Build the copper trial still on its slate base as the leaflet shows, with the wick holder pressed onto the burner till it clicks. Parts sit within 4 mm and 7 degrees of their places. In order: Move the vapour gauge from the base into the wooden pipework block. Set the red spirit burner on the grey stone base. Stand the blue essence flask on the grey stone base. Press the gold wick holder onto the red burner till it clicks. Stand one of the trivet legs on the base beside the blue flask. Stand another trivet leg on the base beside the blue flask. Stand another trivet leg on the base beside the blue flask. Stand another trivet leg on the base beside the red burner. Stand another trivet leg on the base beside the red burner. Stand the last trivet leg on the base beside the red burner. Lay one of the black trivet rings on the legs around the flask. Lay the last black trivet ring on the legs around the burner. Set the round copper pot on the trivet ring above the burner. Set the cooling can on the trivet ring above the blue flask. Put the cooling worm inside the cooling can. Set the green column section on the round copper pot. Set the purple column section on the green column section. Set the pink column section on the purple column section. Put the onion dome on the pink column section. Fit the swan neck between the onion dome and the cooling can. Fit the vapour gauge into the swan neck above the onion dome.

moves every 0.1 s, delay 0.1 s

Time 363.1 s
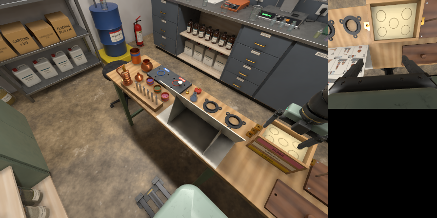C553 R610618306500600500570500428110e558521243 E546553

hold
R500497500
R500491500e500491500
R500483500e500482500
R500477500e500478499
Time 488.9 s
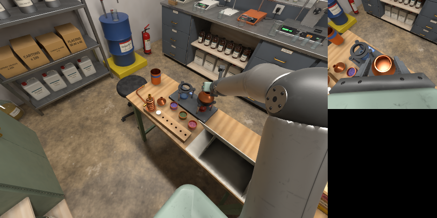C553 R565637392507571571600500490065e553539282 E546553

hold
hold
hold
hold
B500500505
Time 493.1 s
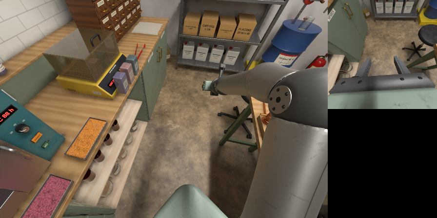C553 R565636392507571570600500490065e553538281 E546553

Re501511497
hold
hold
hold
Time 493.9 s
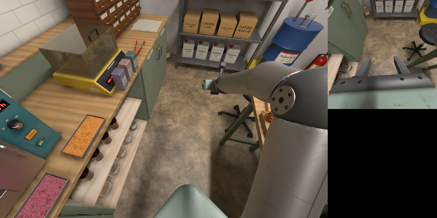C553 R562635393506571571600500492065e553537281 E545553

E425500
E394500
E370500
E357500
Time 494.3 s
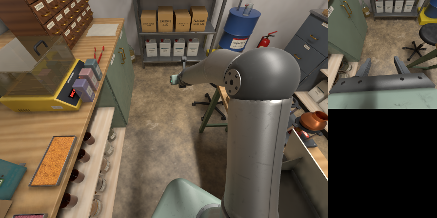C553 R507635405483571569597500524065e534537295 E526553

E356500
E366500
E389500
E420500
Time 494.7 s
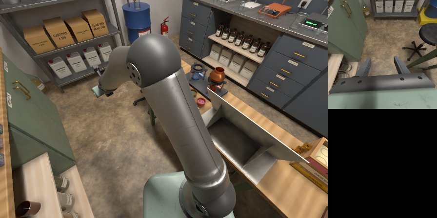C553 R405635377447571547565500576065e490537303 E491553

hold
hold
hold
hold
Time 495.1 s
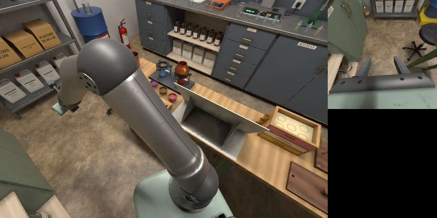C553 R377635355438571534548500588065e475537300 E479553

hold
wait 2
R504493506501497496460
R510487514502495493460
R517490524502492490463
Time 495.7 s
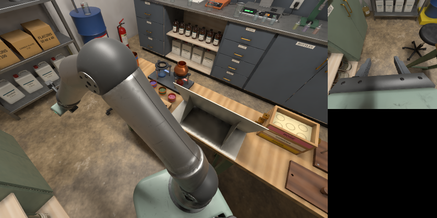C553 R377634355439572534546498589056e477537301 E479553

R520498529502490487500
R521503532502490485500
R520505529503489485500
R519507527503489486500
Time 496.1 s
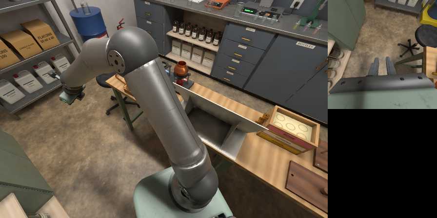C553 R385631367449581529533487594019e485539314 E479553

R519508527503489486500
R518509525503489485500
R517509524503490485500
R517509524503490485500
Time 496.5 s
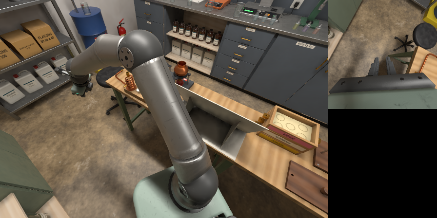C553 R393635379464590525512478597019e486544323 E479553

R517509524503489486500
R517510523503489486500
R516510523504490485500
R515509522504490485500
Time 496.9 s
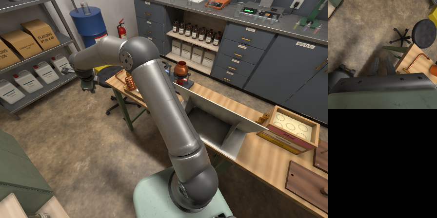C553 R401639389480595524491473596019e484551329 E479553

R516509523503489486500
R517510523503489486500
R516511523503490485500
R515510522503490485500
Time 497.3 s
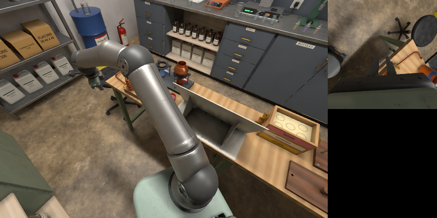C553 R408643399497596527469473591019e480558333 E479553

R516511523503489486500
R517511524504489486500
R516512524504489485500
R516513525503490485500
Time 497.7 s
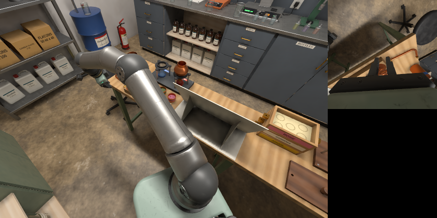C553 R416648410514594533449478583019e475567336 E479553

R516514526503490486500
R517515526504489486500
R517517526504489485500
R517520527503490485500
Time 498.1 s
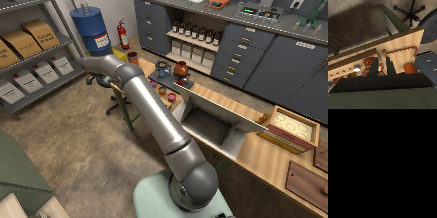C553 R423654421528587540432488573019e471577339 E479553

R516523526503490487500
R512523519503492490500
R508519511502494492500
R503512505
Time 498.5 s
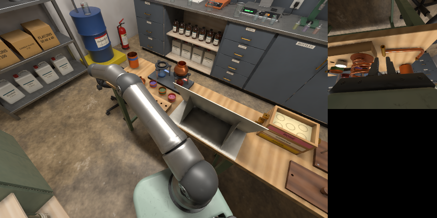C553 R430663431538579549421500562019e468589342 E479553

R501504502501499499500
hold
hold
hold
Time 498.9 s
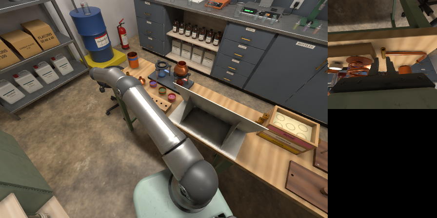C553 R431667433540576551420502559019e467591342 E479553

R498502500
R497503501
R498505501
R499505500
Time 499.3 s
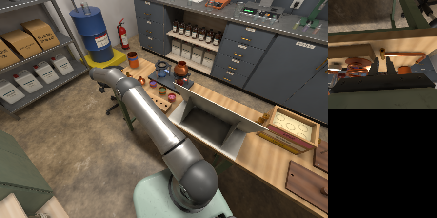C553 R430667433540577551420502559019e467593342 E479553

R499505500
R499505500
R500505500
R500505500
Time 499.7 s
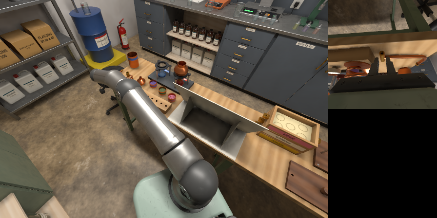C553 R430670433540577551420502560019e466595342 E479553

R500505500
R500505500
R500505500
R500505500499501500500
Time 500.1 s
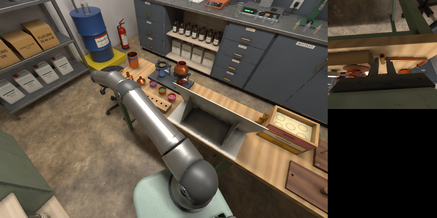C553 R430672433540577551420502560019e466596342 E479553

R500504500
R500502500500500500500
hold
hold
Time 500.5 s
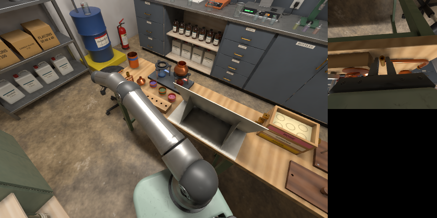C553 R430673433540577550420503560019e466598343 E479553

R500500500500500500488
hold
hold
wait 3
R500487500
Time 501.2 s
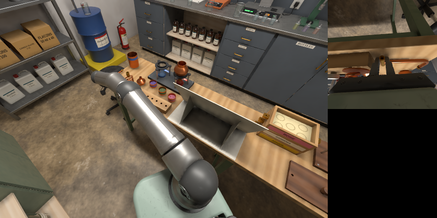C553 R430673433540577550420503560016e466598343 E479553

R500474500
R500465500
R500463500
R500461500
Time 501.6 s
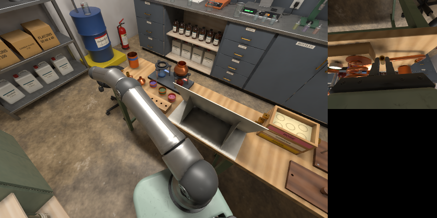C553 R430664433540577550420503560016e467592342 E479553

R500462500500501501500
R500466500499505506500
R500471498498509511500
R501475497498511513500
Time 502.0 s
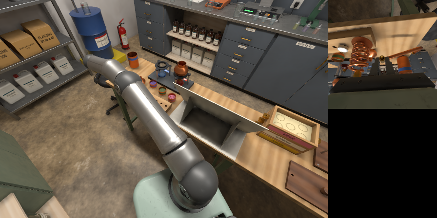C553 R430648433539579548422500563015e469584341 E479553

R501476497498511514500
R501478497497511515500
R501479497497512515500
R501480496497512515500
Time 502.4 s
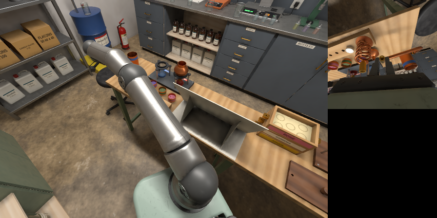C553 R430637431528588539435488575015e474578342 E479553

R502481497497512514500
R502481497498512514500
R501483498498511515500e520484504
R502482498497511515500
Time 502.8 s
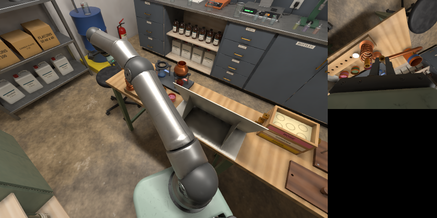C553 R431629430515594531454479586015e480571343 E479553

R503483499497512515500
R502482499497512514500
R502482501497511514500
R502483503497511515500
